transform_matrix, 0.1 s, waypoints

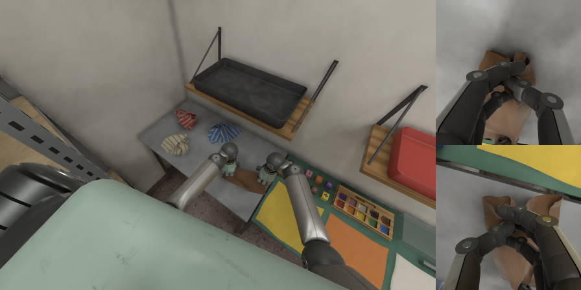R 536 -62 39, 10 3 -99, -99 -6 -10, 0, tips 0 -1 141, 23 -4 142, 0 14 148, -23 -3 142. L 504 124 39, 8 -1 -100, 99 13 7, 0, tips 0 6 144, 23 11 141, 0 -11 149, -23 4 144. Base. Head 23 54. Camera 122 28 841, 53 23 -81, 39 -92 0
right matrix: 0.067 -0.993 0.102 0.536 -0.998 -0.065 0.025 -0.062 -0.018 -0.103 -0.994 0.039; gripper: 0.000; thumb: 0.000 -0.001 0.141; index: 0.023 -0.004 0.142; middle: 0.000 0.014 0.148; ring: -0.023 -0.003 0.142
left matrix: -0.124 0.989 0.077 0.504 0.992 0.126 -0.014 0.124 -0.023 0.074 -0.997 0.039; gripper: 0.000; thumb: 0.000 0.006 0.144; index: 0.023 0.011 0.141; middle: 0.000 -0.011 0.149; ring: -0.023 0.004 0.144
base: 0.000 0.000 0.000
head: 0.397 0.950

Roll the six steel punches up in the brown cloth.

right matrix: 0.067 -0.991 0.116 0.536 -0.998 -0.065 0.027 -0.061 -0.020 -0.117 -0.993 0.044; thumb: 0.000 0.012 0.134; index: 0.023 -0.004 0.141; middle: 0.000 -0.005 0.141; ring: -0.023 -0.004 0.142
left matrix: -0.130 0.988 0.088 0.505 0.991 0.132 -0.019 0.124 -0.031 0.085 -0.996 0.045; thumb: 0.000 -0.013 0.133; index: 0.023 0.012 0.140; middle: 0.000 0.008 0.140; ring: -0.023 0.010 0.140
head: 0.395 0.948
